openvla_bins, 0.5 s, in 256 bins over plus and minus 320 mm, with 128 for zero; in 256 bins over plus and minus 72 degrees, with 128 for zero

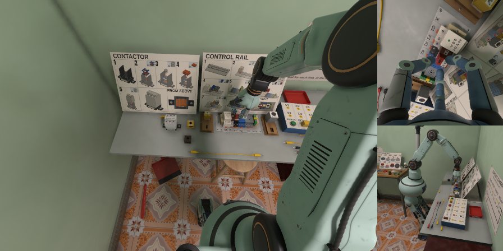R 248 -61 704, -7 51 85, 6 -85 52, 26, tips 0 -20 147, 18 10 147, -19 11 147. Base. Camera 673, 0 -51 -86

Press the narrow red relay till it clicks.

128 127 129 128 131 125 17 128 131 128 125 127 128 130 127 128 128 128 128
